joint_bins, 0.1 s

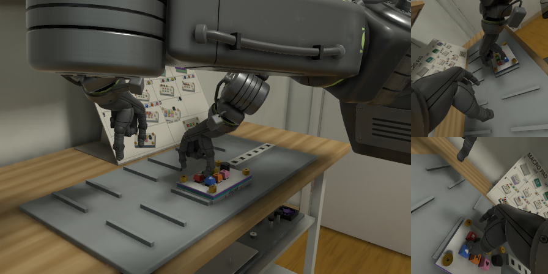R joints 99 -2 -114 110 55 -81 123, 415 96 62, 1 1 -100, 100 -3 1, 31, tips 13 12 104, 12 75 105, 5 37 62, -8 34 56, -18 33 49. L joints 115 72 -122 114 118 -50 -43, 447 243 139, 0 0 -100, -32 95 0, 41, tips 12 -3 104, 12 -76 105, 6 -36 62, -8 -33 56, -18 -33 50. Torso joints 670. Base. Camera -42 673 361, 58 -76 -30, -79 -61 3

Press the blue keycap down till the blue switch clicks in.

128 128 128 128 128 128 128 172 127 126 128 128 128 128 128 128 128 128 128 128 128 128 128 128 128 128 128 128 128 128 128 128 128 128 128 128 128 128 128 128 128 128 128 128 128 128 128 128 128 128
